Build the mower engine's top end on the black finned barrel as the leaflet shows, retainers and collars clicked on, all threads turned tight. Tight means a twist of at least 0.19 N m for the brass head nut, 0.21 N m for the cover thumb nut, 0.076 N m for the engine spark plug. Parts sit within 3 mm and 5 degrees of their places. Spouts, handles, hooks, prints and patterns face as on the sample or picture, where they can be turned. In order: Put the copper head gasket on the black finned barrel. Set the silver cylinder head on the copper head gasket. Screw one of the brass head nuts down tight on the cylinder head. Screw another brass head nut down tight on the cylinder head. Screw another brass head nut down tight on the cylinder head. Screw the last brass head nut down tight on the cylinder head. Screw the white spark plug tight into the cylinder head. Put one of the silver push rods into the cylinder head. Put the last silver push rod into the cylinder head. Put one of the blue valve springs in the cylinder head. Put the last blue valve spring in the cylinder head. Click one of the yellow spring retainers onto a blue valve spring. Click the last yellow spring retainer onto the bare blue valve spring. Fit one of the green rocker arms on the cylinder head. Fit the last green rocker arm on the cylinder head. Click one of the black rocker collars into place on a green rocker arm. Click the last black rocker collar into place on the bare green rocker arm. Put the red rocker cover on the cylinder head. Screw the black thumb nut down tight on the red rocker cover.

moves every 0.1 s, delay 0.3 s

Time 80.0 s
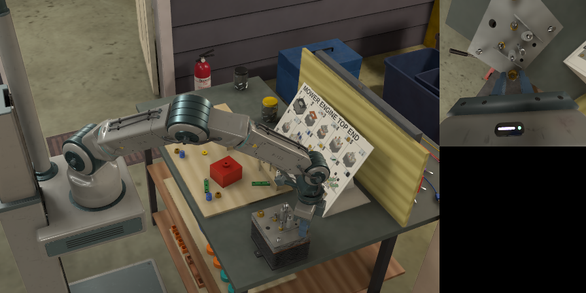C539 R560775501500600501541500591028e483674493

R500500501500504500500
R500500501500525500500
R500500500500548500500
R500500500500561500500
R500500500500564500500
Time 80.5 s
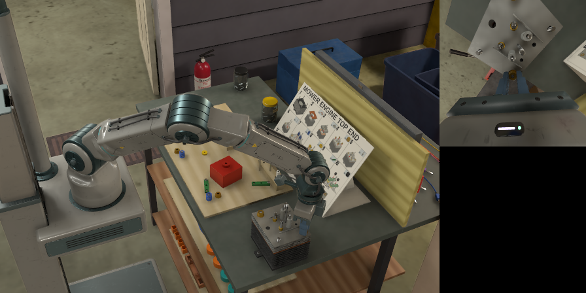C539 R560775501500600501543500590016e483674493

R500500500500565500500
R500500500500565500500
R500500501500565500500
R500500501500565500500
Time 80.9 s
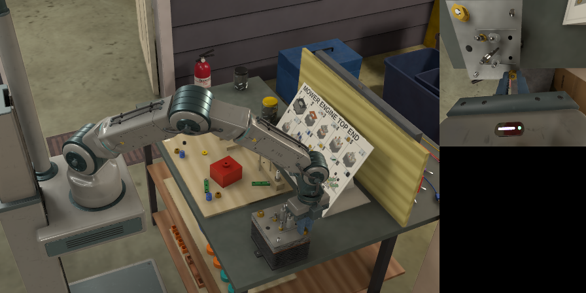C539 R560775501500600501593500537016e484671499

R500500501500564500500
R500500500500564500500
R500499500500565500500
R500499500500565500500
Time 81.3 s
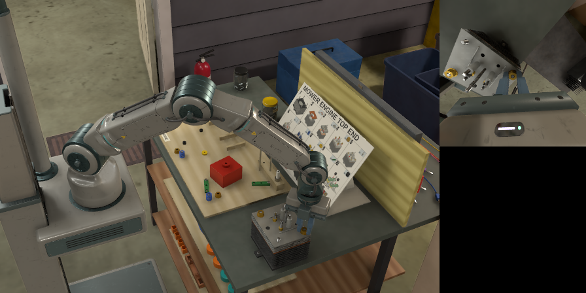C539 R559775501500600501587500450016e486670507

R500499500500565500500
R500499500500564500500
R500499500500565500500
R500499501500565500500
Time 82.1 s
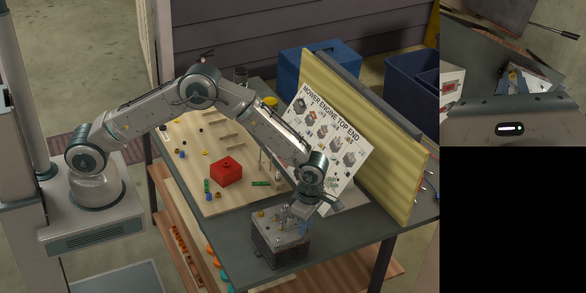C539 R559776501500600501432500427016e489670524

R500499500500565500500
R500499501500565500500
R500499501500565500500
R500499501500565500500
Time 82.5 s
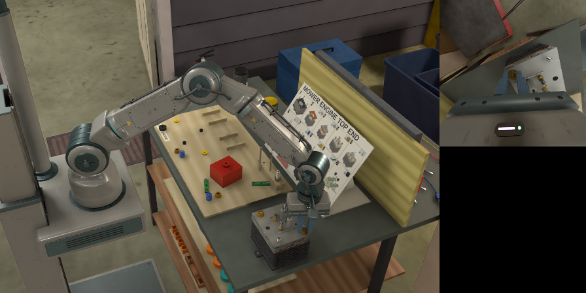C539 R560776501500600501400500507016e491673531

R500499501500565500500
R500499501500564500500
R500499501499564500500
R500499501499561500500
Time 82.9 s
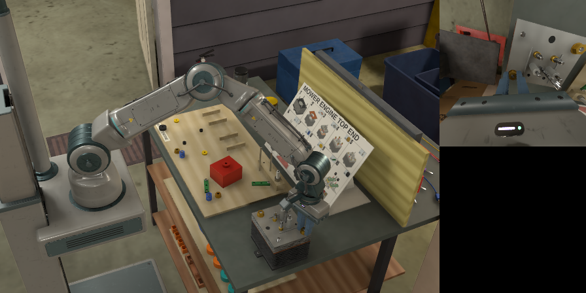C539 R560776501500600501444499583016e492676538

R500499501500540500500
R500499501500517500500
hold
hold
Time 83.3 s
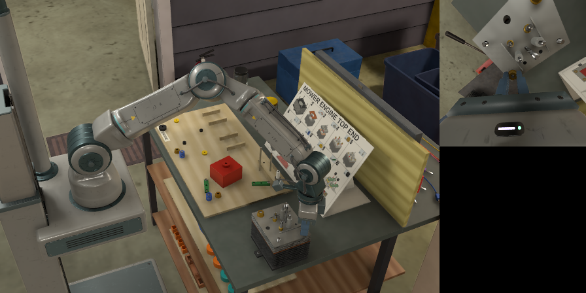C539 R560776501499600501528499596016e494681545

R500499501500499500512
hold
R499500500500495500500
R499500499500475500500e499497497
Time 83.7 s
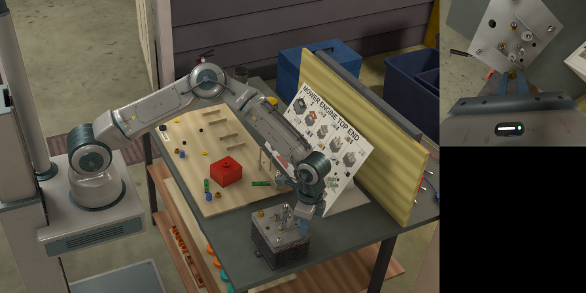C539 R560776501499600501542499591016e494682546

R499500499500452500500
R500500499500438500500
R500500499500435500500
R500500499500435500500
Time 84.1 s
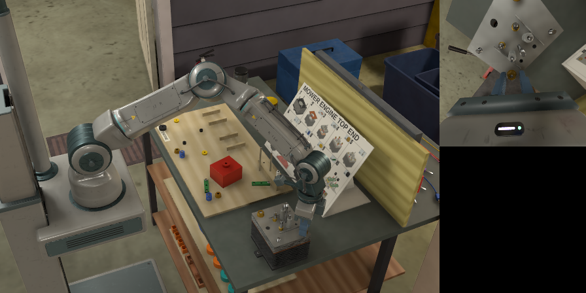C539 R560776501500600501530499595028e494681546

R499500500500435500500
R500500500500436500500
R500500500500436500500
R500500500500435500500
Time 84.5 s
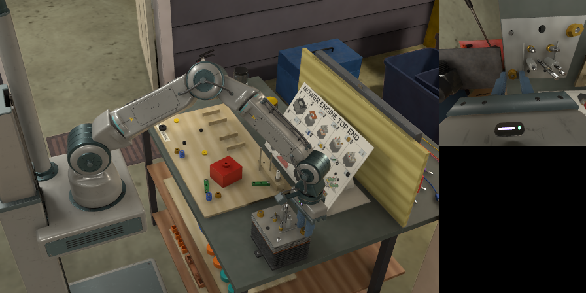C539 R560776501500600501437499578028e492676538

R500500500500435500500
R500500500500435500500
R500499500500436501500
R500500500500436501500
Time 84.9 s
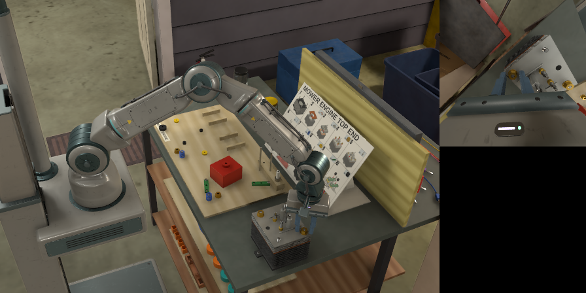C539 R560776501500600501401500511028e491673532

R500500500500435500500
R500500500500435500500
R499500500500435500500
R500500500500436500500
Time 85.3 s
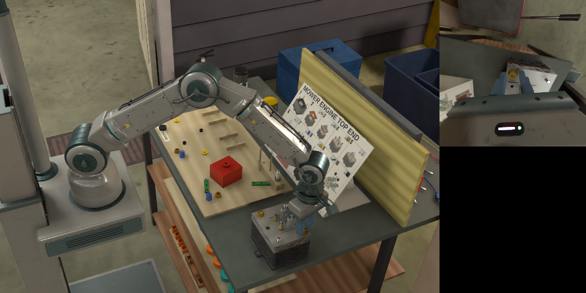C539 R560776501499600501438500422028e489670522

R500500500500436500500
R500500500500435500500
R500501500500435500500
R500501500500436500500
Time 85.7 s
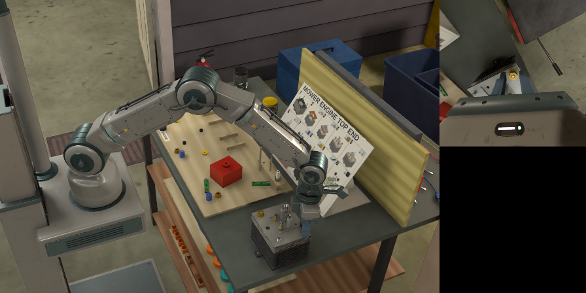C539 R559776501500600501512501401028e487669516

R500500500500436500500
R500500500500435500500
R500500500500435500500
R500500500500435500500
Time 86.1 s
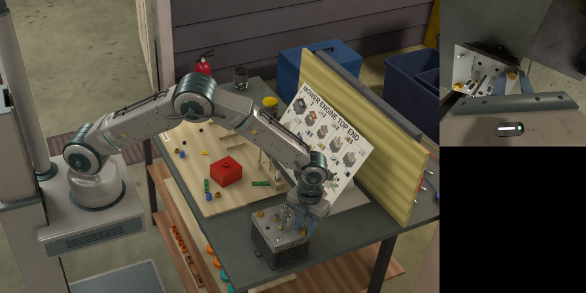C539 R560776501500600501585500447028e486670508

R500500500500436500500
R499500500500436500500
R499500500500440500500
R500500500500460500500
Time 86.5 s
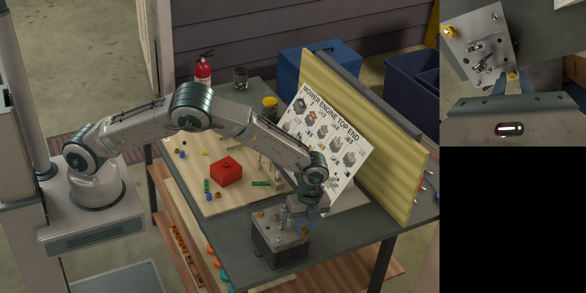C539 R560776501500600501594500534028e485671500

R500500500500483500500
hold
hold
hold
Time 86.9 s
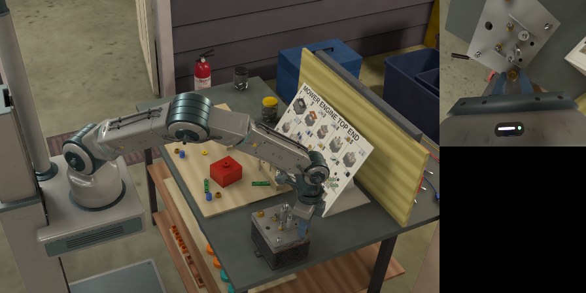C539 R559776501500600500544500590028e483674493

R500500500500500500472
hold
R500500500
hold
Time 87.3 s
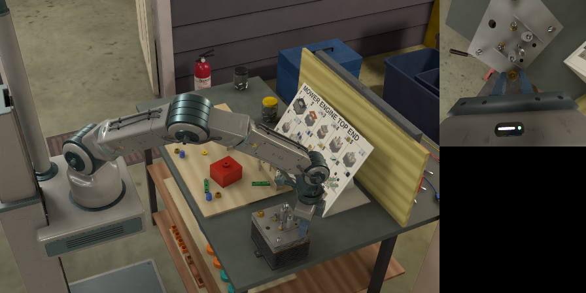C539 R559776501500600500541500591028e483674493

R500500500500513500500
R500500500500536500500
R500500500500554500500
R500500500500561500500
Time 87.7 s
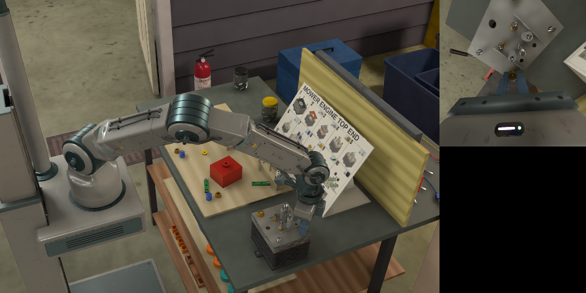C539 R559776501500600500542500591016e483674493

R500500500500562500500
R500500500500562500500
R500500500500562500500
R500500500500561500500
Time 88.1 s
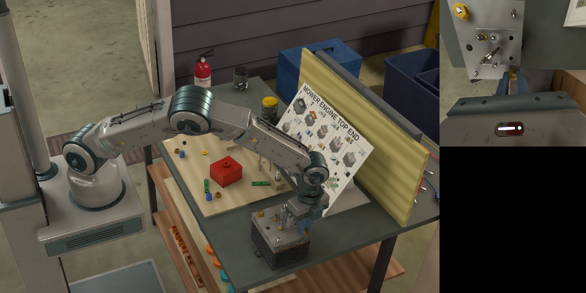C539 R559776501500600501592500540016e484672498

R500500500500561500500
R500500500500562500500
R500500500500562500500
R500500500500562500500
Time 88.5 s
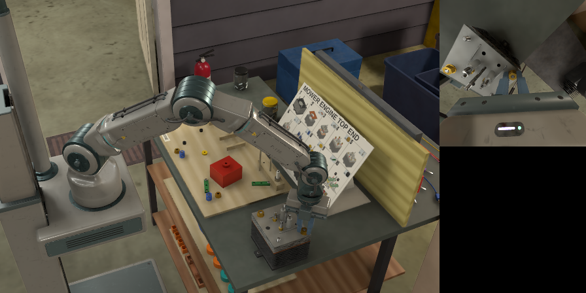C539 R560776501500600501590501457016e486670506

R500500500500562500500
R500500500500562500500
R500500500500561501500
R500499500500561501500
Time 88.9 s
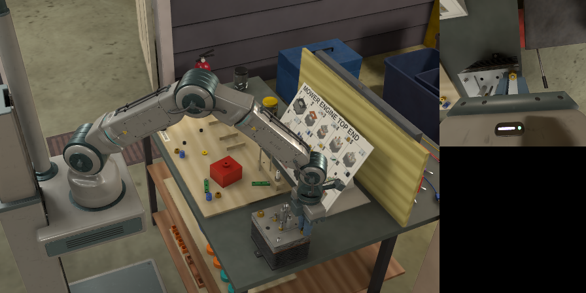C539 R560776501500600501516501401016e487670516

R500499501500562500500
R500499501500562500500
R500499501500562500500
R500499501500562500500
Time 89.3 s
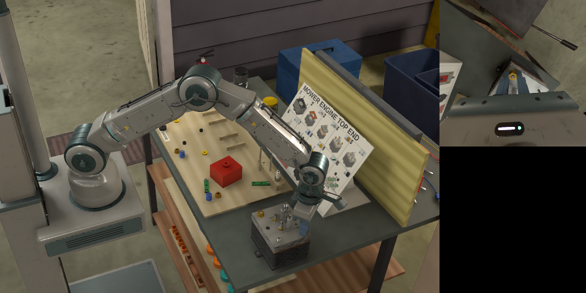C539 R560776501500600501445501417016e489670521

R500499501500562500500
R500499501500561500500
R500499501500561500500
R500499501500562500500
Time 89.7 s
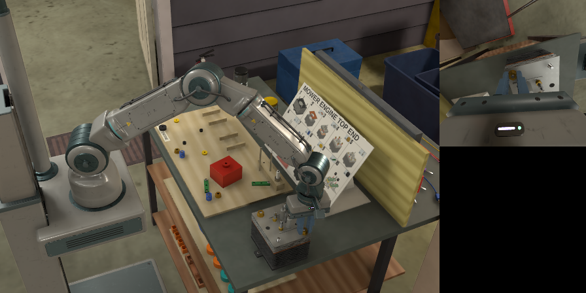C539 R560776501500600501401500488016e490672529

R500499501500562500500
R500499501500562500500
R500499501500562500500
R500499501500562500500
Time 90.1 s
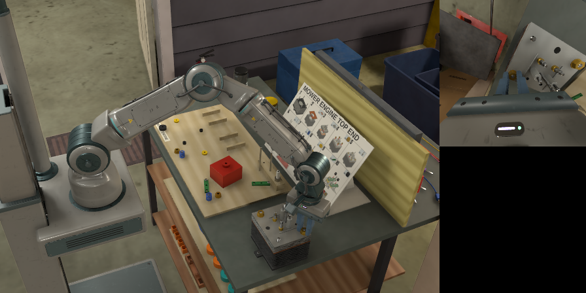C539 R559776501500600501426499567016e492675536

R500499501499549500500
R500499501499526500500
R500499501500509500500
hold
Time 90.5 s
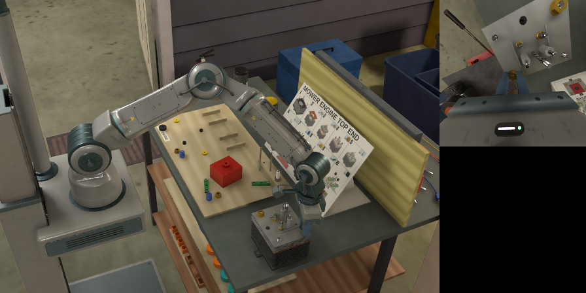C539 R559776501500600501501499600016e493679542

hold
R500499501500501500510
R500499501500501500508
hold
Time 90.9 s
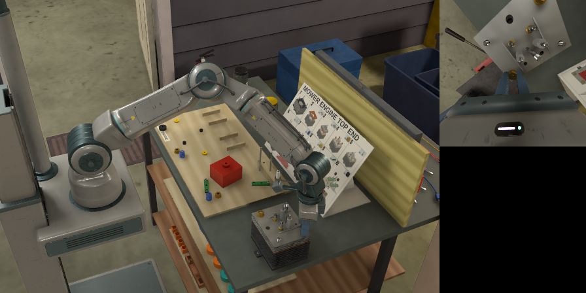C539 R560776501500600500514500599016e493680544

hold
hold
hold
hold
hold
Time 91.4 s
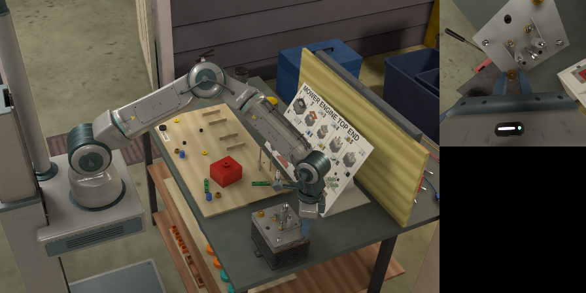C539 R560776501500600500515500599024e493680544

hold
R499500499
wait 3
R500496500
R500490500
